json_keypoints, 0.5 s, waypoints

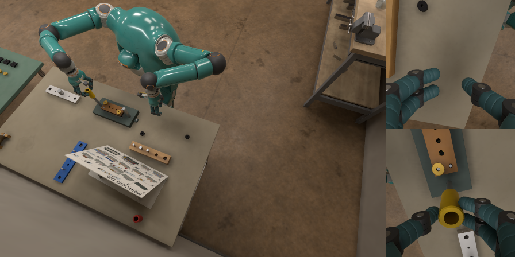R 439 -38 1054, 2 1 -100, 100 8 2, 22, tips 0 -21 145, 12 17 147, -12 19 147. L 290 372 1069, 0 0 -100, -91 -42 0, 26, tips 0 22 146, 12 -21 146, -12 -21 146. Base. Camera 579 846 1983, -31 -26 -92, -61 79 -2
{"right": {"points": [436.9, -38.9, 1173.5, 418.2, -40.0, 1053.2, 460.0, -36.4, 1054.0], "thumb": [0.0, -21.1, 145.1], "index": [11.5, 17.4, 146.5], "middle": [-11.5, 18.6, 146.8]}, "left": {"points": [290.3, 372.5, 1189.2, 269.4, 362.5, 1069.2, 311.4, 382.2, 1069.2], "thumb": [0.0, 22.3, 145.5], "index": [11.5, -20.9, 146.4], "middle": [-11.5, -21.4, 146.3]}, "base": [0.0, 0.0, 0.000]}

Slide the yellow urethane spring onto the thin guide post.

{"right": {"points": [436.0, -37.5, 1164.1, 425.5, -41.4, 1043.9, 452.8, -38.9, 1044.5], "thumb": [0.0, -14.3, 142.7], "index": [11.5, 12.4, 145.5], "middle": [-11.5, 13.0, 145.2]}, "left": {"points": [290.4, 372.6, 1189.1, 269.4, 362.5, 1069.1, 311.5, 382.2, 1069.1], "thumb": [0.0, 22.7, 145.1], "index": [11.5, -21.5, 146.0], "middle": [-11.5, -21.5, 146.2]}, "base": [-0.1, 0.0, 0.000]}
